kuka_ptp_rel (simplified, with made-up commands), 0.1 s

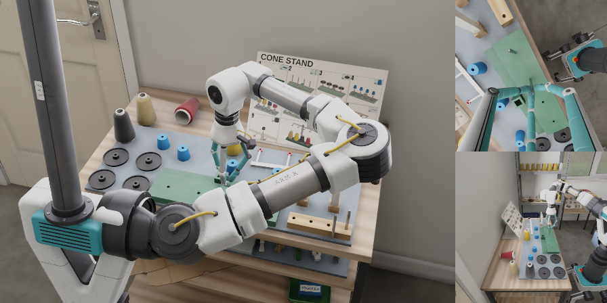R joints 130 58 -111 119 -74 86 117, 443 -193 110, -3 2 -100, -50 86 3, 2, tips 0 -7 199, 10 6 199, -4 3 199. Torso joints 195. Base. Camera -488 -485 1103, 70 22 -68, 26 -96 -4

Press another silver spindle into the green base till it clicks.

PTP_REL {A1 0.05, A2 -0.19, A3 0.11, A4 -0.03, A5 0.13, A6 0.05, A7 0.16}
GRIP(0.0)
